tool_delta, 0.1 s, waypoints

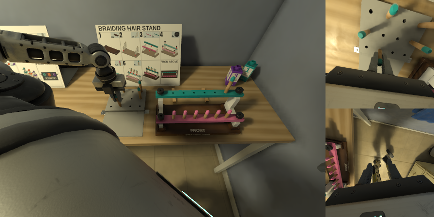R 334 261 32, 0 100 0, 42 0 -91, 42. L -207 422 377, 0 100 0, 100 0 2, 12. Base. Head 37 53. Camera 492, 0 79 61, 100 0 0

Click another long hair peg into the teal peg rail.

R499500500500500499500 L500520420500500501488 B500500500 E499499
